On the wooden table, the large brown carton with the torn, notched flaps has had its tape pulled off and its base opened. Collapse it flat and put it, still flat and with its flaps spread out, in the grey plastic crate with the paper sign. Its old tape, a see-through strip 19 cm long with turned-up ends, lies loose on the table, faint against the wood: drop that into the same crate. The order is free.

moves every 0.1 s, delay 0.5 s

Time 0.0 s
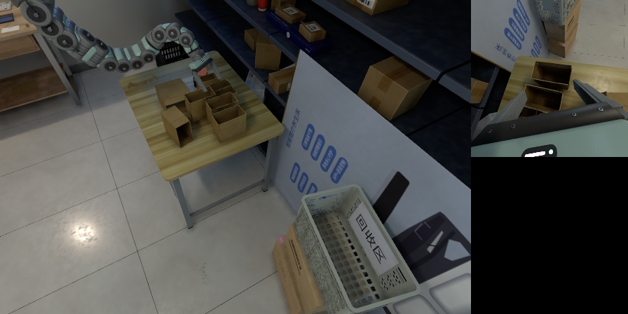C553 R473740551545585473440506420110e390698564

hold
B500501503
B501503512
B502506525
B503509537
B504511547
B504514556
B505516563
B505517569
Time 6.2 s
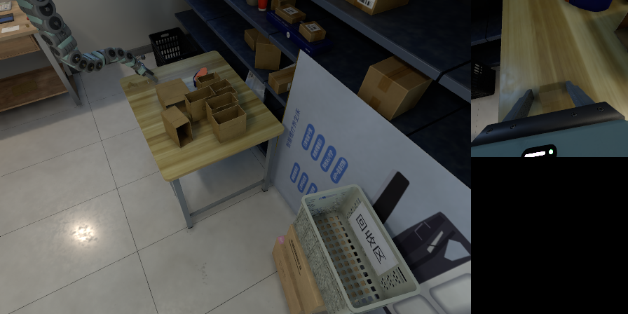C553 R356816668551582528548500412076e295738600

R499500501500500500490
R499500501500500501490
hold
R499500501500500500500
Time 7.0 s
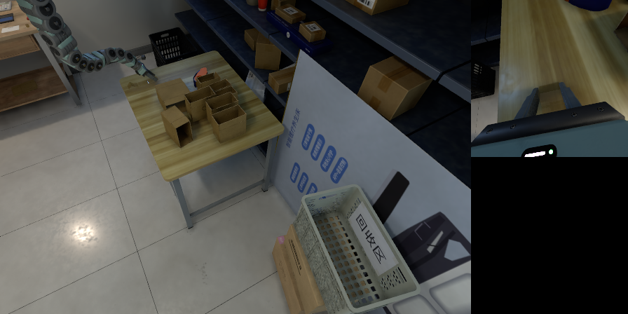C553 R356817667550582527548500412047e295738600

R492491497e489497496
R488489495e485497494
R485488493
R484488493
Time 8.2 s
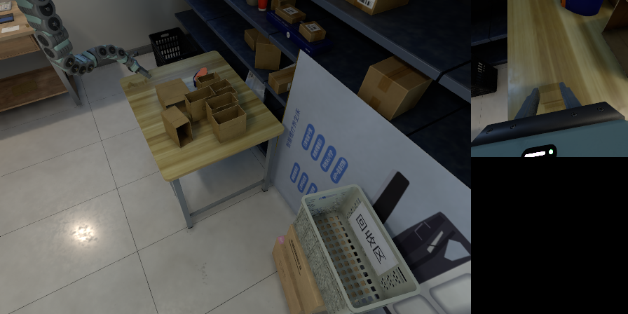C553 R347805662550582527548500412047e285736594

R512453521508510509500e511477528
R512453521509510509500e512476528
R512454521509510509500e513476529
R512453521508510509500e514474530
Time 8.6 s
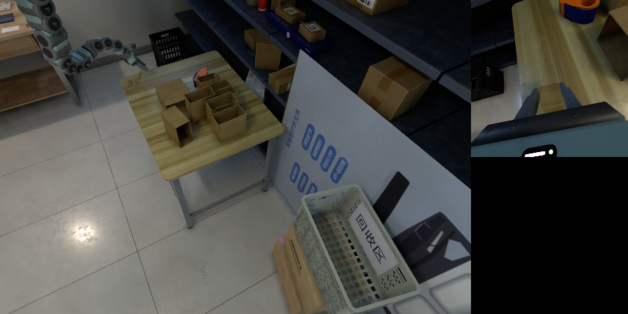C553 R347790665547583530543507410047e282731595

R512453521508510509500e515473530
R511454522509510509500e515471529
R512455523509510509500e516471528
R511457525509510509500e517470528
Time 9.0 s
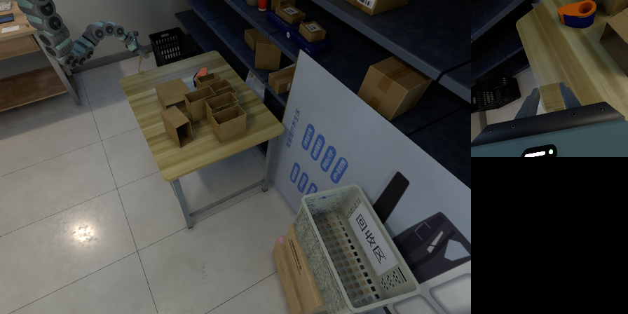C553 R351770674541585534528524407047e286722606

R510461530509510509500e516470528
R508465534509510510500
R507468538510511510500
R507470539510511510500
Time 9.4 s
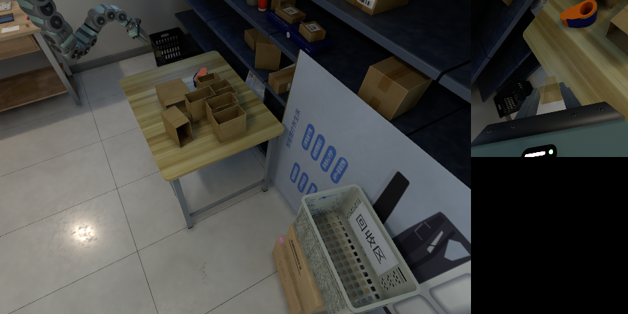C553 R356750683535585539509539408047e292710618

R505473538510510510500
R505474535510509508500
R503482526507507506500
R502488517505504504500
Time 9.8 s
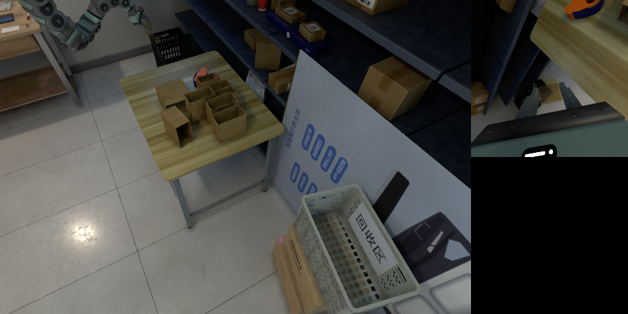C553 R360734696530584545489550414047e299697630

R501494509503502502500
hold
hold
hold
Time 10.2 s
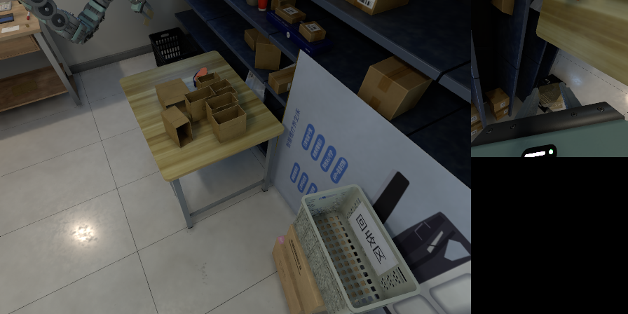C553 R362722712526581552470558424047e306687639

R500500500 B500499499
B498494495
B495484487
B492473477
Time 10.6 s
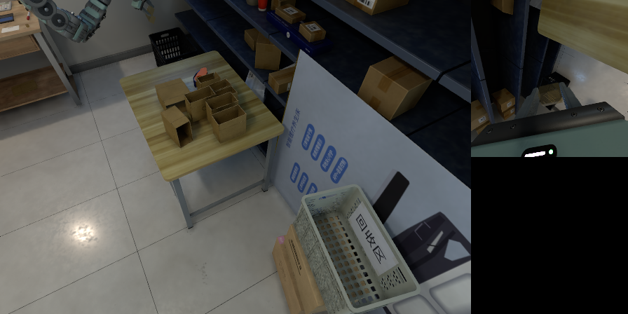C553 R363720715526580554466560428047e309684641

B488463467
B485454460
B483447455
B481443450
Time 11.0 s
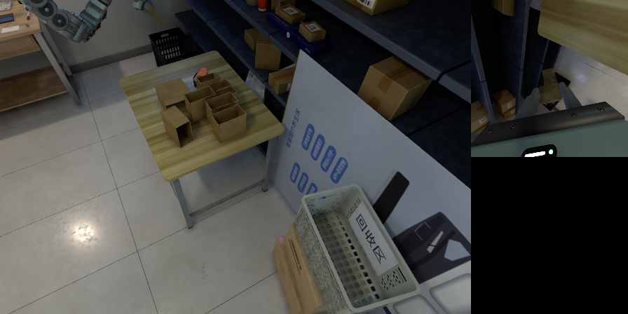C553 R366720713526580554465560428047e310684640

B480440448
B479440448
B480442449
B482446452
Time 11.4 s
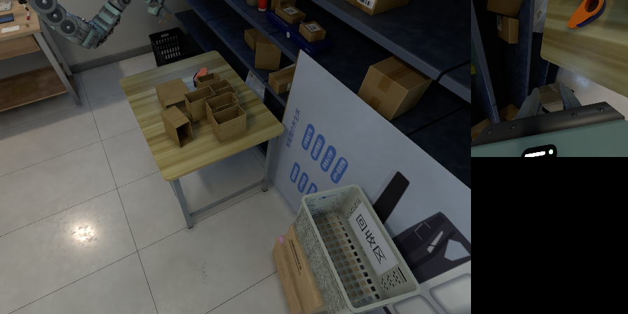C553 R400720691532580551458560432047e333684626

B484451457
B486459464
B490468472
B493478481
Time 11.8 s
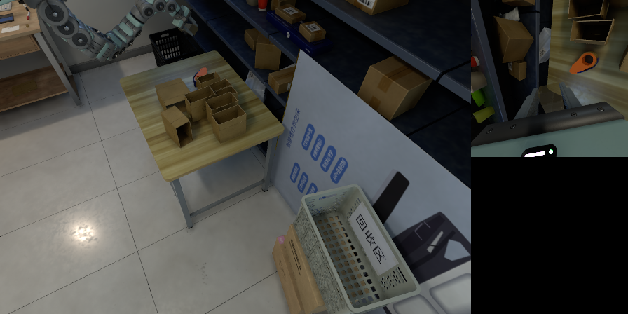C553 R445720650539580545447560440047e368684598

B497489490
B500495495
B502489491
B503477481
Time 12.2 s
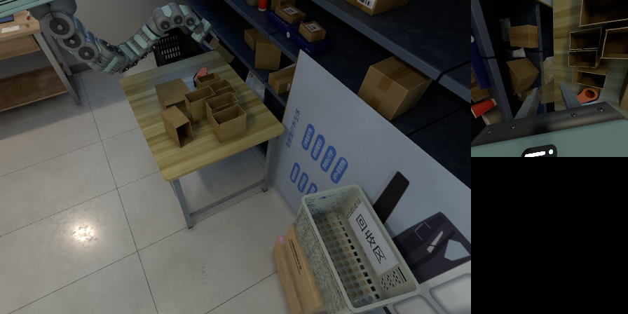C553 R475720614545580540440560447047e394684569

B505465471
B506455463
B506447456
B506441451
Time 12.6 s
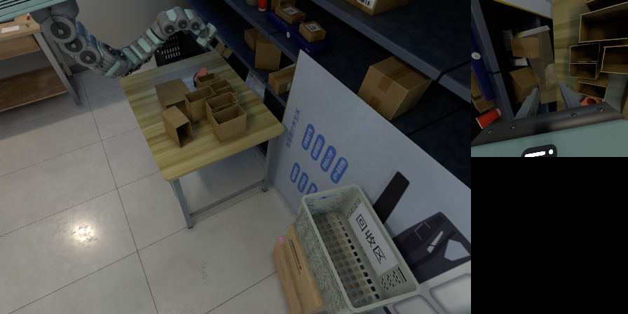C553 R482720605546580538438560449047e400684561

B507437449
B507436448
B507438448
B506442451
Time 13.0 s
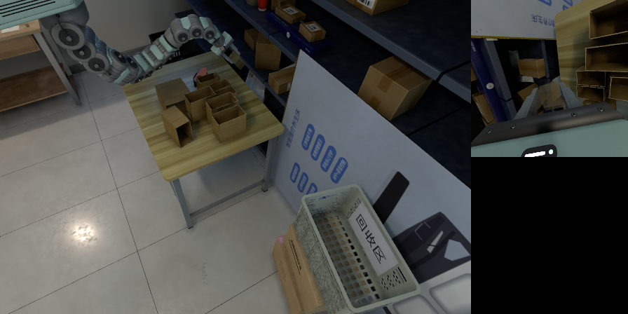C553 R507720579550580533434560455047e418684546

B506447455
B505454462
B504463469
B503474478
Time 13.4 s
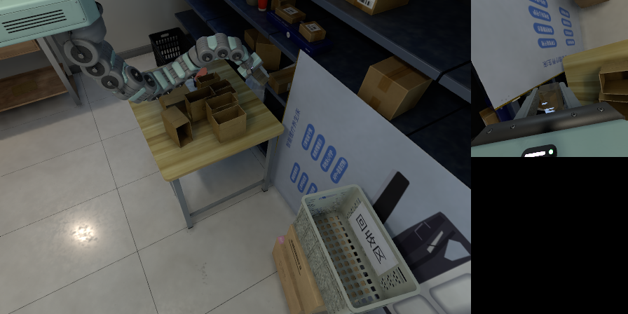C553 R542720530554580525427560466047e449684512

B502486487
B502494495
B505493493
B511484484
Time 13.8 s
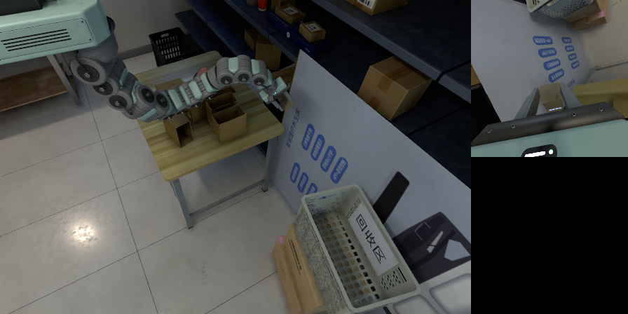C553 R565720486557580518424560476047e471684479

B517473474
B522464465
B527457458
B530451453
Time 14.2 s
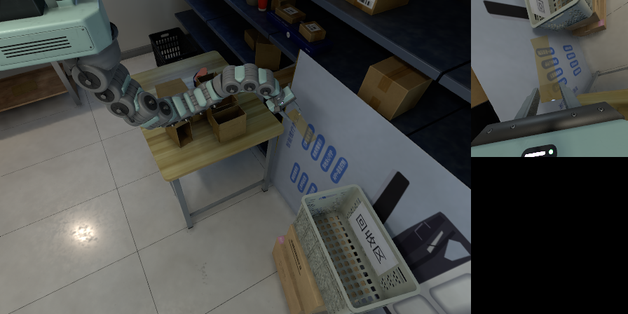C553 R570720474558580516423560479047e477684467

B532447449
B532445447
B532446447
B529448450
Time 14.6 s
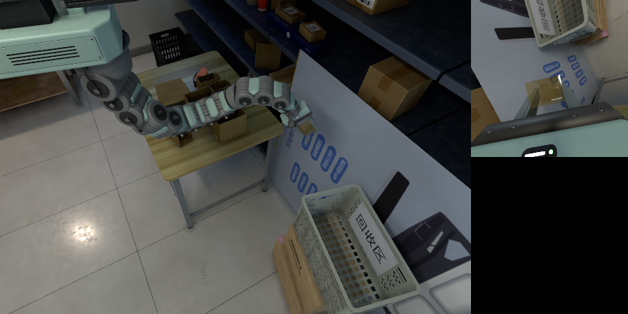C553 R586720447559580510421560486048e490684452

B525451454
B522456459
B519464465
B515474474
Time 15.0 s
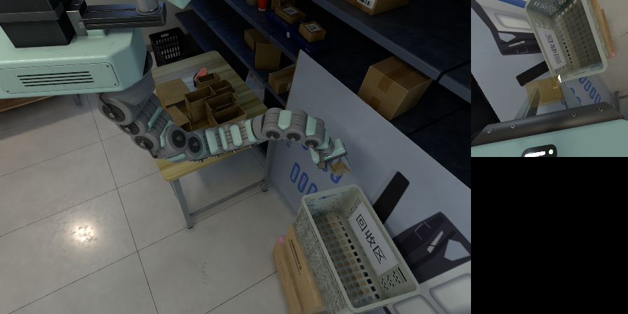C553 R608720395560580501420560498048e514684415

B510484484
B505493493
hold
hold
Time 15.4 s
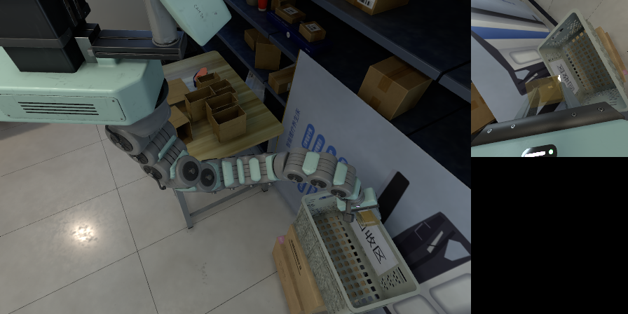C553 R619720346559580493420560510048e530684378

hold
hold
hold
R504499507500499499500
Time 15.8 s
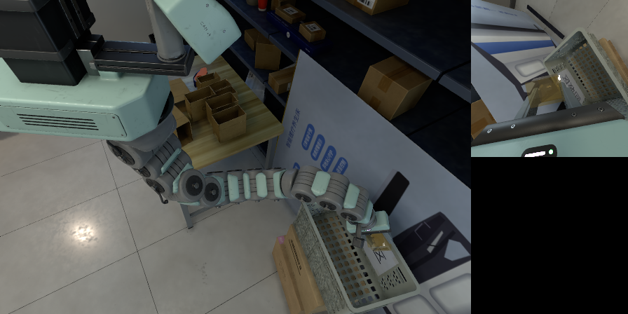C553 R622720331559580490421560513048e535684363

R509498516500497498500
R515496529500495496500
R520495538500494494500
R523494543499493493500
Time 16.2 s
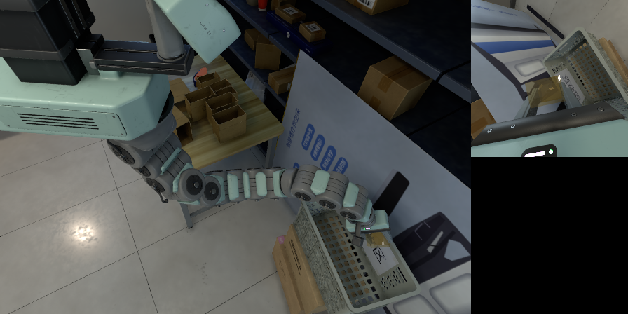C553 R622720332559580490421560513048e535684364

R523493542499493493500
R517495533500494495500
R511497522500496496500
R505498510
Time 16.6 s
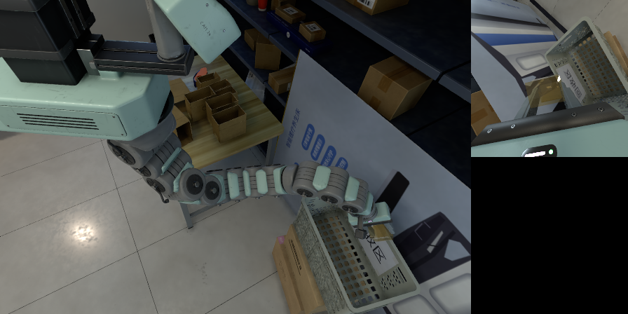C553 R626719341562578493423563509048e535684366

hold
R500500500
hold
hold
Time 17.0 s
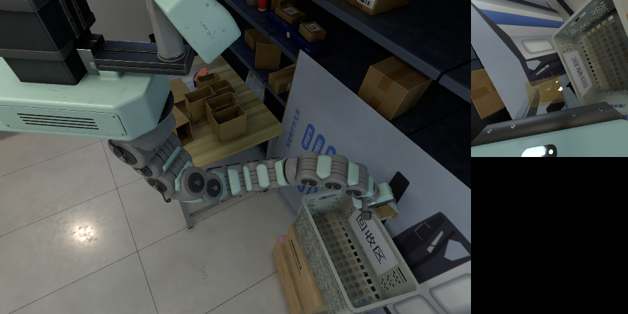C553 R635717356569573498427569501048e535684373

hold
R500501500
R500505500e500502499
R500512499
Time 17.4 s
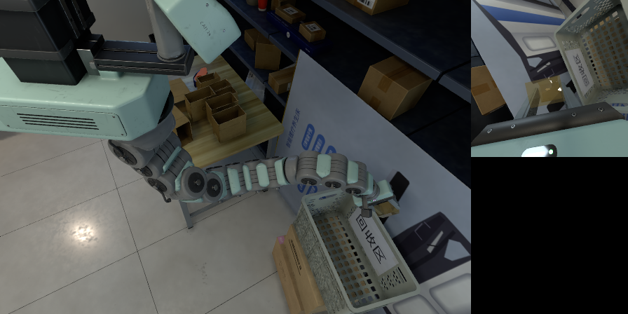C553 R636716358570572499428570501048e535685374

R499518500e500517498
R500522500e501524498
R500526500500500500500e501527498
R500525501e500525499
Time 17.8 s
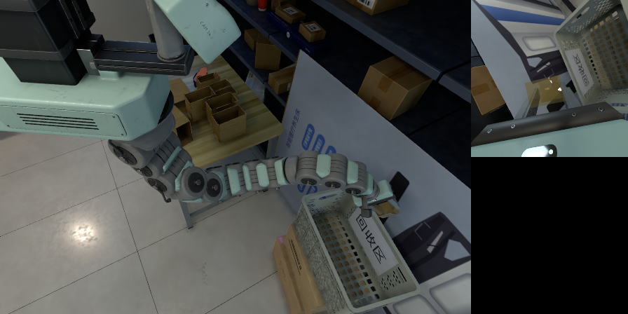C553 R636717358570572499428570501048e535685374

R500523500e500523499
R500522500e501523499
R501521500e501523499
R500523501e501523499
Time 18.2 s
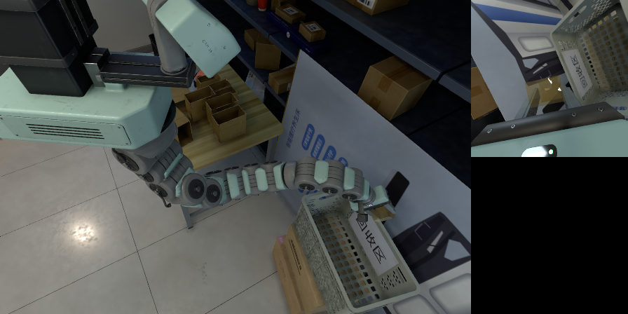C553 R635726358570572499428570501048e535691374

R500522500e500523499
R500522500e500523499
R500522500e500523499
R499523500e500524499
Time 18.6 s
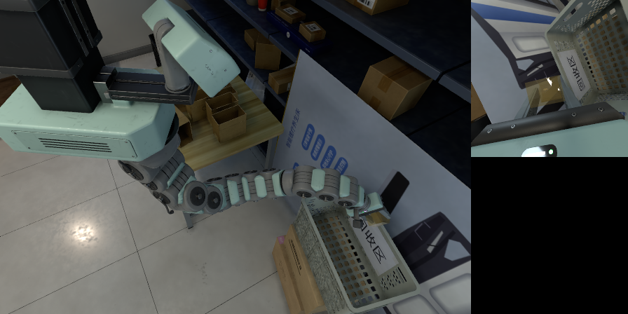C553 R636736358570572499428570501048e535701374

R500523500e500524499
R500522500e501523499
R500519500e501521499
R500514500e502517500
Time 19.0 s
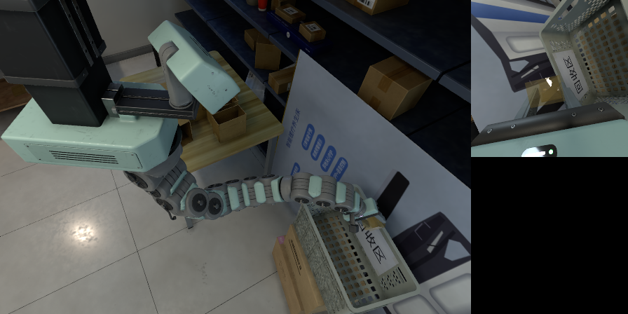C553 R636746358570572499428570501048e535711374

R500507500
R500502500
hold
hold
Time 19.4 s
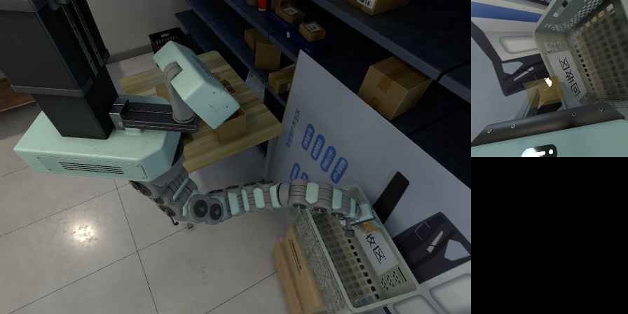C553 R636755358570572499428570501048e535721374

hold
hold
R500501500500500500540
R500500500500500500540
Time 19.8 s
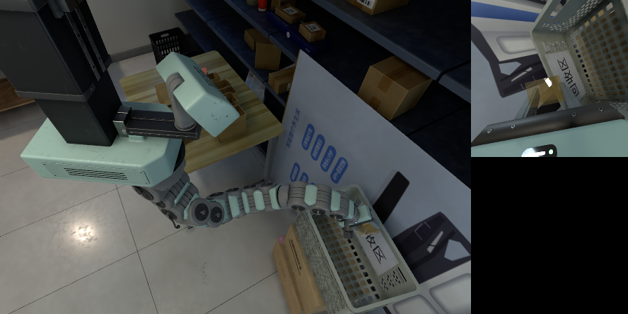C553 R636758358570572499428570501048e535726374

R500500500500500500540
R500500500500500500540
R500501500500500500540
R500501500500500500540
R500500500500500500536
hold
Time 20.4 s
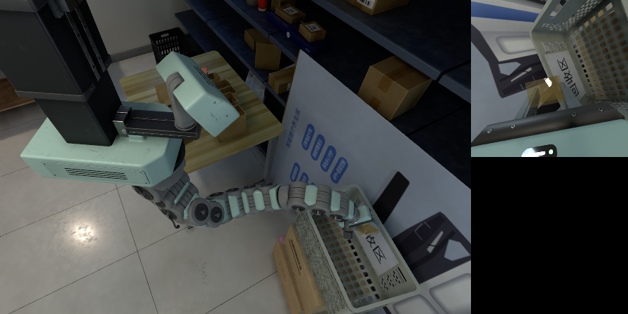C553 R636758358570572499428570501048e535726374

hold
hold
hold
hold
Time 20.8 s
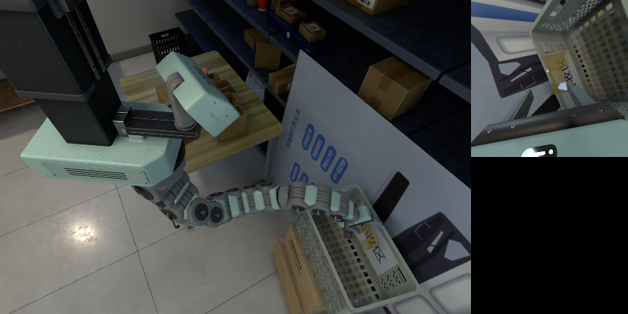C553 R636758358570572499428570501083e535726374

hold
hold
hold
hold
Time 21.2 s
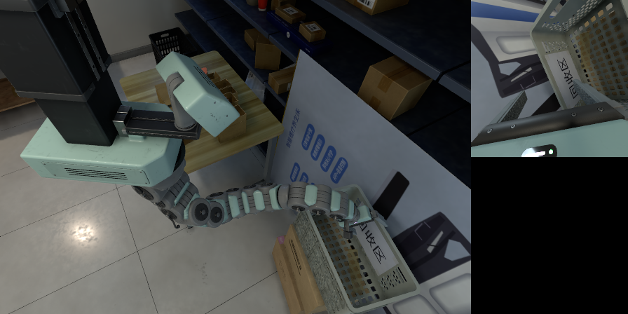C553 R636758358570572499428570501110e535726374

hold
hold
hold
hold
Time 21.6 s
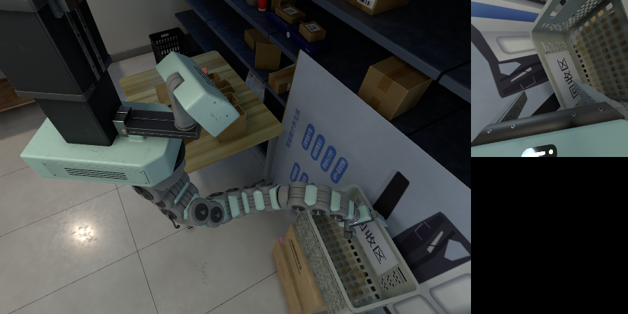C553 R636758358570572499428570501110e535726374

B499501500
B498502501
B495504502
B492508503
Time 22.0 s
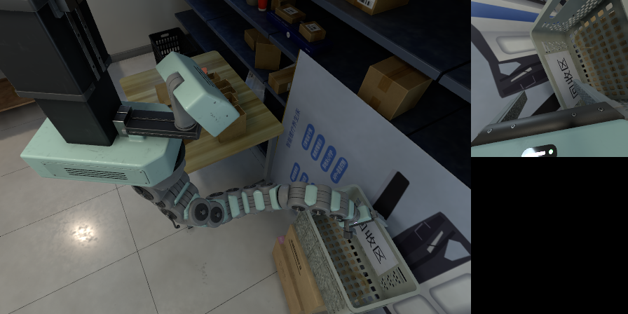C553 R636758358570572499428570501110e535726374

B488511505
B485514506
B482517507
B478520509
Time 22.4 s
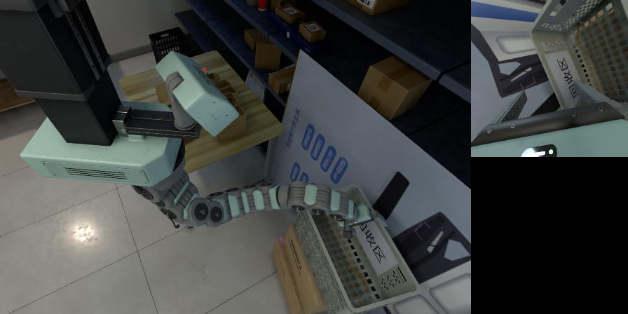C553 R635758358570572499428570501110e535726374

B475523510
B472526511
B469528512
B466531513
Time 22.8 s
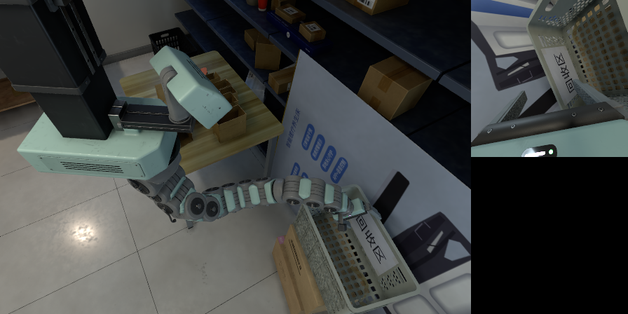C553 R631758366570572500428570500110e530726381

B464533514
B462535516
B459537517
B456540517
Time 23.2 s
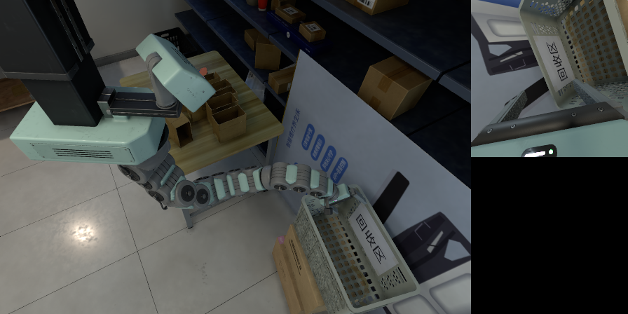C553 R621758384570572502428570498110e519726395

B455542518
B453543519
B451544519
B450545519
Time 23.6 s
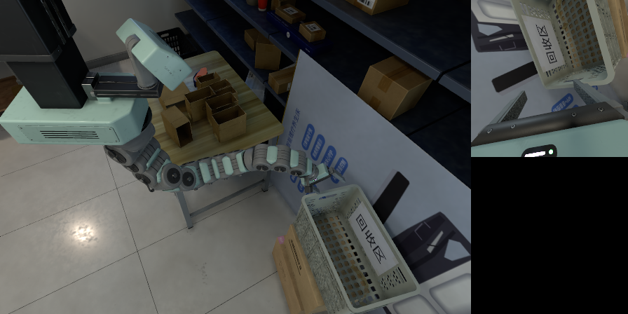C553 R605758408569572505428570494110e503726415

B449546520
B447547521
B446548521
B446549521
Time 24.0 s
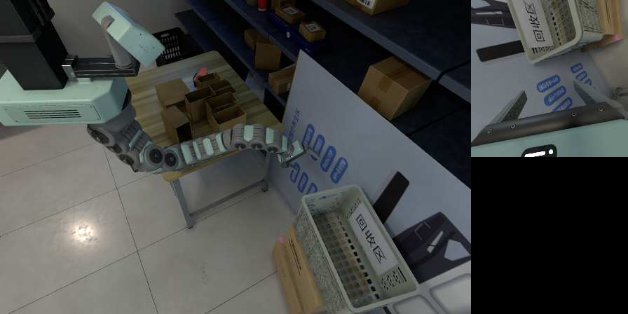C553 R583758439569572509429570490110e481726440

B446549521
B446549522
B446549522
B446549521
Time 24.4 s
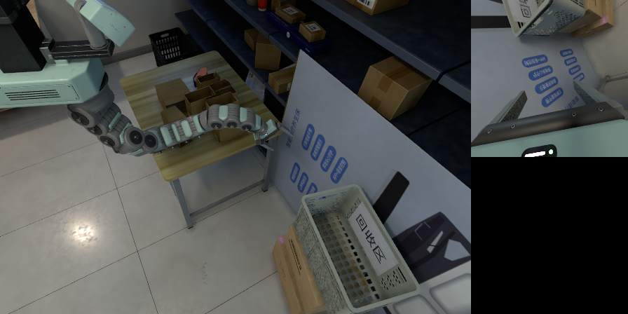C553 R557758471568572513430570486110e455726466

B447548521
B448547520
B449546520
B450545520
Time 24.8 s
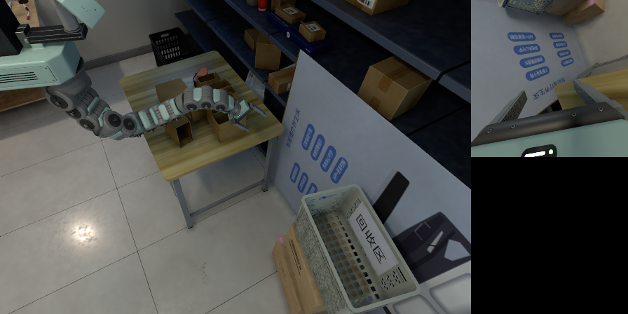C553 R527758504567572518431570481110e426726492

B451544519
B453543518
B455541518
B457539518
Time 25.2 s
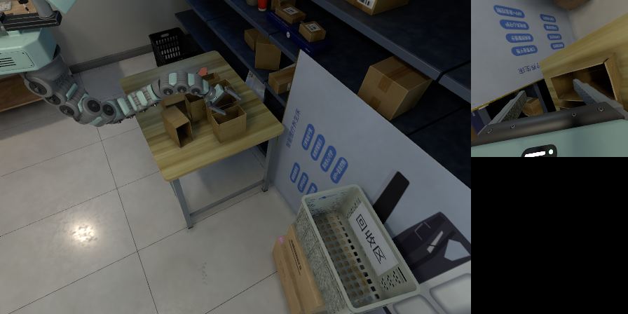C553 R495758534566572522432570477110e395726515

B459537516
B461535515
B464533514
B467531513
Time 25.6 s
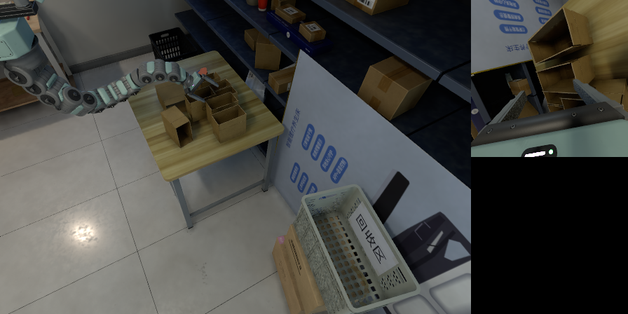C553 R465758559565572526434570473110e366726535

B470528512
B472525511
B475523510
B479520509
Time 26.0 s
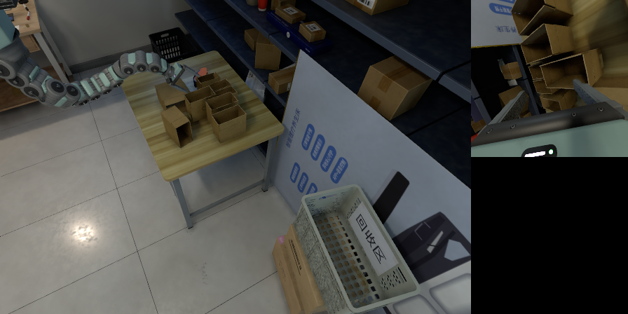C553 R437758580563572529435570469110e340726550

B482517507
B485514506
B489511505
B492507503
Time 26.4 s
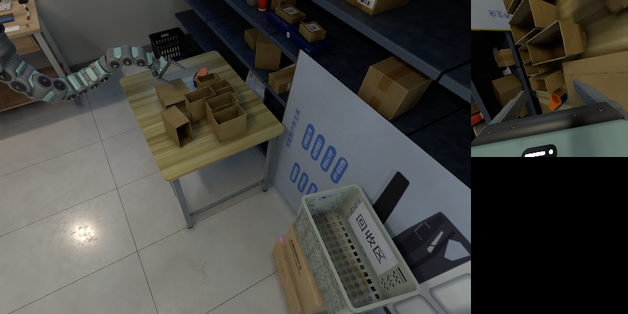C553 R416758594562572532436570467110e320726561

B495504502
hold
hold
hold
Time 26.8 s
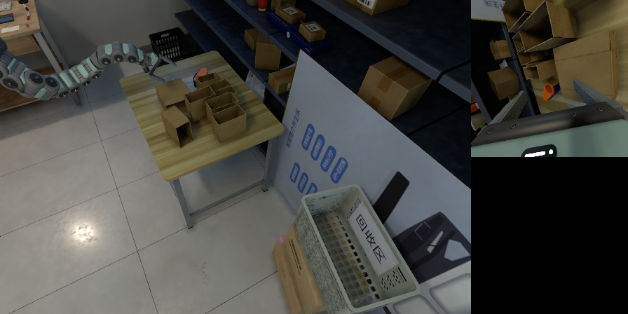C553 R403758602561572533437570465110e308726567

hold
hold
R497506497499500501500
R493514494499500502500
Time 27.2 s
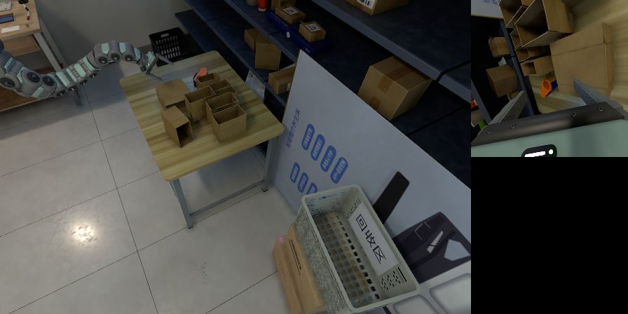C553 R399758605561572534437570465110e304726569

R487525490498501504500
R482533486497501506500
R480537484496501507500
R480538484496500507500
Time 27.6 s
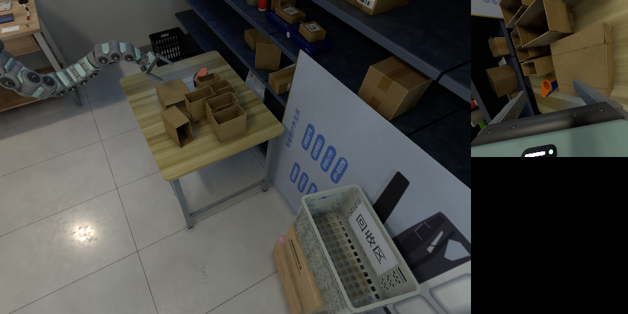C553 R399758605561572534437570465110e304726569

R484530488497500506500
R491518492498501504500
R497507497
R499502499499500500500
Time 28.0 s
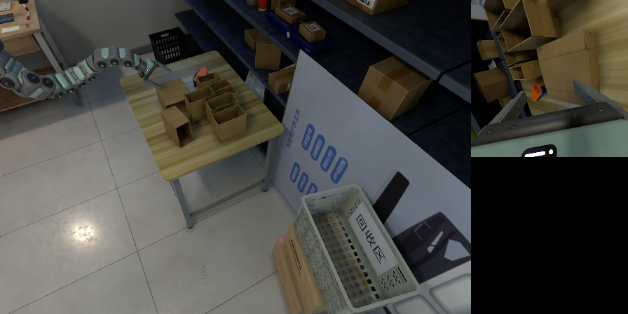C553 R393770600556577531433564463110e301730568

hold
hold
hold
hold
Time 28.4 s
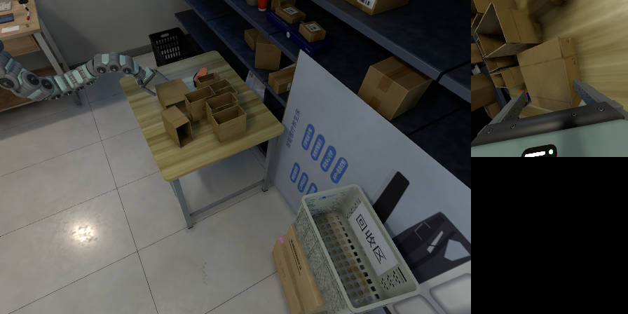C553 R388781595551582527428558462110e298736567

R500505500
R500511501
R500520501
R500526500
R500530499
